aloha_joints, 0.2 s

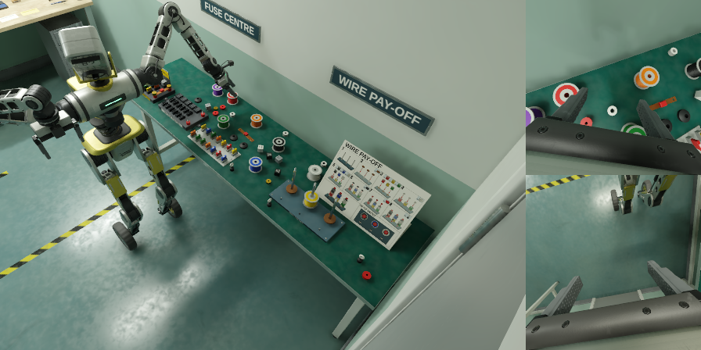R joints -4 128 40 111 -41 102 -138, 296 -274 437, 0 0 -100, 0 100 0, 110. L joints 27 139 -84 123 -142 15 102, 171 626 166, 33 47 -82, 82 -58 0, 84. Torso joints 426. Base. Camera 1350 -417 1315, -43 48 -77, 71 70 4
[0.463, 2.419, -1.469, 2.149, -2.479, 0.266, 1.787, 0.76, -0.075, 2.232, 0.705, 1.932, -0.724, 1.780, -2.412, 1.00, 0.426, 0.000, 0.000, 0.000]

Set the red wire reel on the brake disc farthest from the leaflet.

[0.601, 2.393, -1.660, 2.030, -2.494, 0.158, 1.627, 0.76, -0.075, 2.232, 0.705, 1.932, -0.724, 1.779, -2.411, 1.00, 0.426, 0.000, 0.000, 0.000]
